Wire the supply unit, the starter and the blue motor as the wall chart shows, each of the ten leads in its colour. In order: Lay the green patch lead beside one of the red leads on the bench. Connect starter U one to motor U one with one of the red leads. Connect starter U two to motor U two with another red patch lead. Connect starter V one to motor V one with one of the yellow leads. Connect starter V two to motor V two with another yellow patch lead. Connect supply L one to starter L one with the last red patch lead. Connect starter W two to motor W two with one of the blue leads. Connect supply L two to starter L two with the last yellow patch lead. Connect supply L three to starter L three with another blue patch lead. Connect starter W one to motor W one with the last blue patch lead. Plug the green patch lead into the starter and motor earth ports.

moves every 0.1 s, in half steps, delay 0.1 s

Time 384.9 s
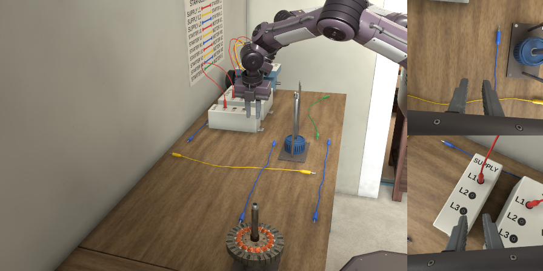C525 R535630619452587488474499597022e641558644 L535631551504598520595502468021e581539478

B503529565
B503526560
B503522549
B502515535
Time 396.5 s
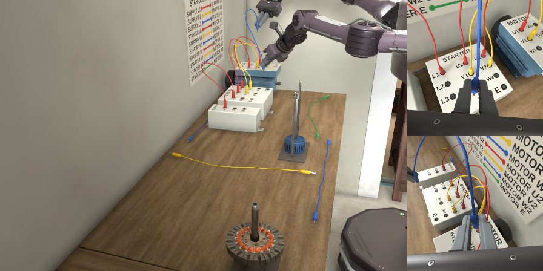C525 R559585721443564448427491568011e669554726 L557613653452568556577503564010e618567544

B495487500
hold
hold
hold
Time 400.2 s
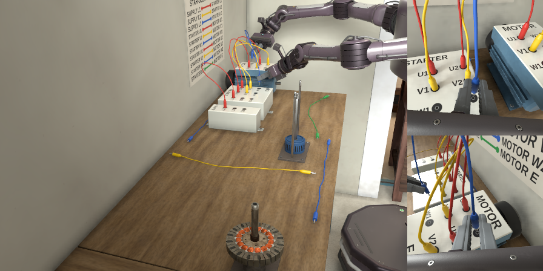C525 R553622729445552435423500564011e662570731 L556636678434551555564500577010e622583566

R503516496 L503518496
R503516496 L503516496
R504512498 L503512496
R504506498502500499500 L501506497
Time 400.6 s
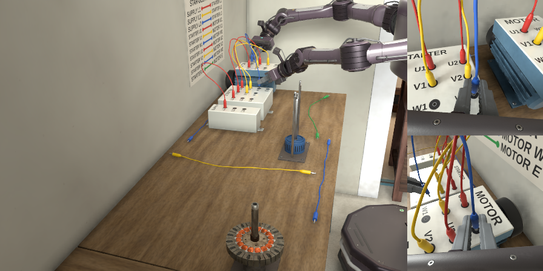C525 R553625729445552435423500564011e661572731 L556639678434551555564500577010e622585566

hold
hold
R504514498 L503514496
R505526497 L503524496
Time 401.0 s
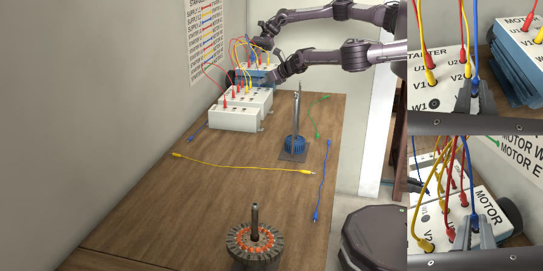C525 R553625729445552435423499564011e661572731 L556640678434551555564500577010e622585567

R505530497 L503530496
R505530497 L503528496499500498500
R505532496 L503530496
R505530496 L503530496
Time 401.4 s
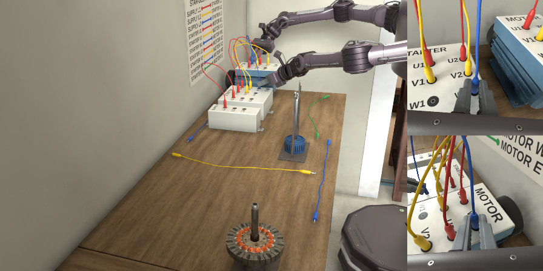C525 R554628729444551435424498565011e661574731 L556642678433548556564500577010e622587567

hold
hold
R505520497 L503516496
R505512497 L504510498
R503506496 L503502496
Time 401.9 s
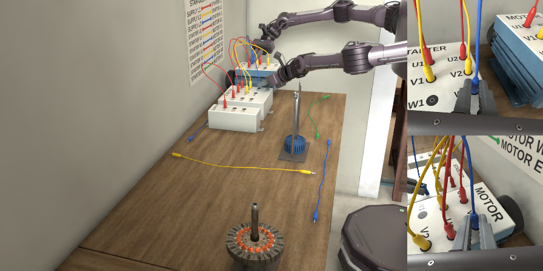C525 R553628729444550435423498564011e661575731 L556643678433548556564500577010e623588567

R503500496 L503496496
hold
R505498497
hold
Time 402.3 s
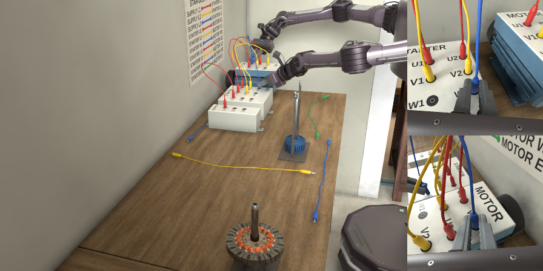C525 R553628729445552434423500564011e661574730 L556643678434551555564500577010e622587567

hold
R505500497500500500510 L503496496500500500517
L503498496
R505502497
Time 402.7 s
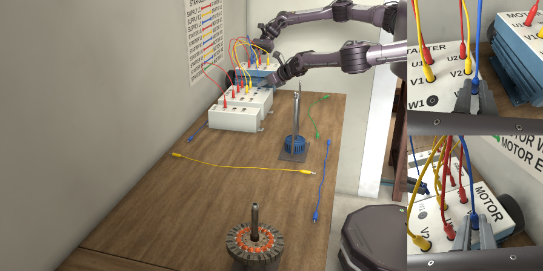C525 R553628729445552435423500564011e661574731 L556643678434551555564500577010e622587567

hold
hold
R503494496 L505496496
R507488501 L511488490
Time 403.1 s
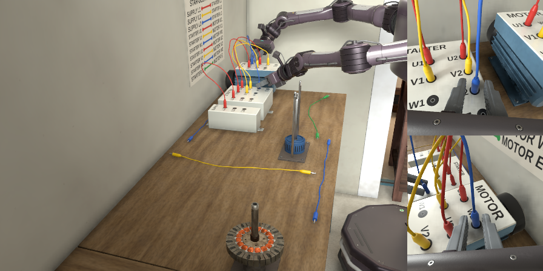C525 R554629729445552435423500564021e661574731 L556643678434551555564500577027e622587567

R516480506502502499500 L521480479499498498500
R529474510502508499500 L536474456496498495500
R543470510502514499500 L551470435495500494500
R550472507504518498500 L561470419491500491500
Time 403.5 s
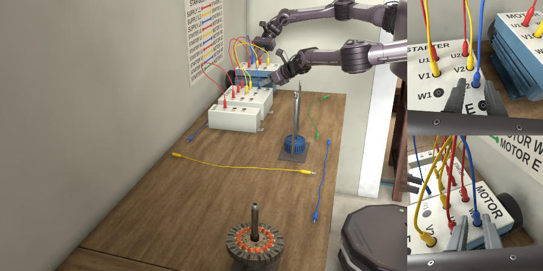C525 R556626731444553437425500566021e666572733 L560640673435553554563500577027e621584560

R551476504504522498500 L567474409490498489500
R550482502504524498500 L565476406489498487500
R549486500504524498500 L564480404488498486500e508482434
R548486499504522498500 L564484404488498486500e509478436
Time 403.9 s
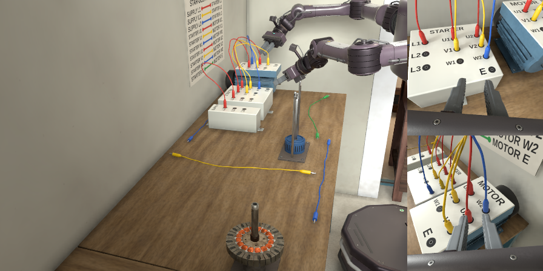C525 R567621732435556448437499577021e685574738 L574634654438561550563500578027e620581542

R547488497504524498500 L564484404488500486500
R547488495504524498500 L564486404487500486500
R548490494504524498500 L565486401487498486500
R549492496505524497500 L564488404488498486500
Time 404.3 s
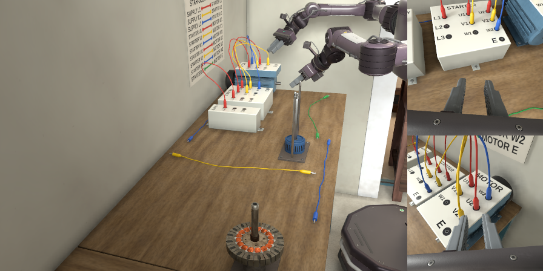C525 R577618732428558462452497588021e702576738 L588630633445571544563501578027e624576527

R547492495505524496500 L563490407488498486500
R539494494503522496500 L554490415487498486500e525464455
R533496495502518499500 L544492430490498489500e523454464
R523498498502512499500 L533496453494498492500e520464472
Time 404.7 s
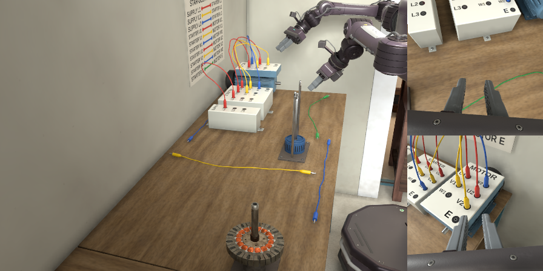C525 R587617731424561478469495595021e715578736 L600627614451579537562501579027e629571514

R514498497501508497500 L522498472495500494500e512486483
L509498487
R504498498500500500500
hold
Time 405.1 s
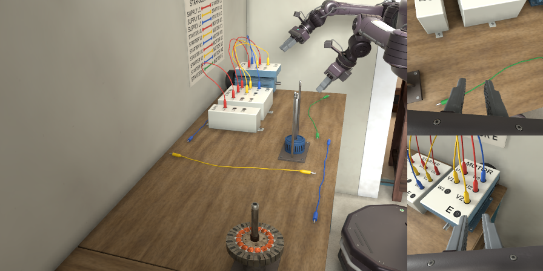C525 R590617731423561483475495597021e718579735 L605627607454582534562502579027e632566510

L503498496
hold
B502504500
R501498497 B504511500
